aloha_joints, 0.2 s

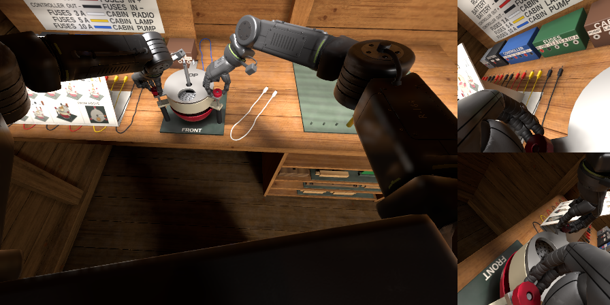R joints 83 21 -95 58 120 -57 -59, 614 -49 984, 0 0 -100, 10 99 0, 26, tips 13 20 104, 20 60 105, 5 58 105, -8 34 55, -18 33 50. L joints 97 18 -119 72 66 -72 106, 653 152 984, 0 0 -100, -75 -67 0, 26, tips 12 -18 104, 20 -57 105, 5 -57 105, -8 -34 55, -18 -32 50. Torso joints 793. Base. Camera 122 -11 1446, 49 -7 -87, -15 -99 0
[1.685, 0.320, -2.085, 1.260, 1.145, -1.248, 1.845, 0.33, 0.012, -0.018, 0.104, 0.020, -0.057, 0.105, 0.005, -0.057, 0.105, -0.008, -0.034, 0.055, -0.018, -0.032, 0.050, 1.449, 0.369, -1.658, 1.004, 2.093, -1.000, -1.036, 0.33, 0.013, 0.020, 0.104, 0.020, 0.060, 0.105, 0.005, 0.058, 0.105, -0.008, 0.034, 0.055, -0.018, 0.033, 0.050, 0.793, 0.000, 0.000, 0.000]

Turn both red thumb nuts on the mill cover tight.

[1.704, 0.355, -2.098, 1.314, 1.129, -1.186, 1.771, 0.28, 0.013, -0.018, 0.104, 0.020, -0.052, 0.105, 0.005, -0.052, 0.105, -0.008, -0.034, 0.055, -0.017, -0.032, 0.051, 1.468, 0.411, -1.691, 1.100, 2.048, -0.909, -0.880, 0.27, 0.013, 0.024, 0.104, 0.020, 0.061, 0.105, 0.005, 0.053, 0.105, -0.008, 0.034, 0.056, -0.017, 0.033, 0.051, 0.792, 0.000, 0.000, 0.000]
